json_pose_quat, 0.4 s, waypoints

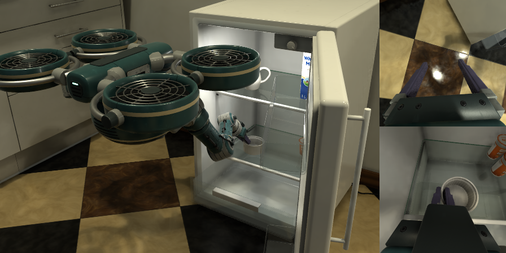R 523 -130 278, 71 0 -70, 0 -100 0, 10. L 363 339 327, 28 -36 -89, -43 -87 21, 80. Camera -920 -927 1149, 71 55 -44, 59 -80 -4
{"right": {"position": [0.523, -0.130, 0.278], "rotation": [0.000, -0.923, 0.002, -0.386], "gripper": 0.010}, "left": {"position": [0.363, 0.339, 0.327], "rotation": [0.150, 0.952, -0.200, 0.178], "gripper": 0.080}}

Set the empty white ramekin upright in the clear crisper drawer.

{"right": {"position": [0.460, -0.229, 0.278], "rotation": [-0.093, -0.896, 0.220, -0.374], "gripper": 0.000}}
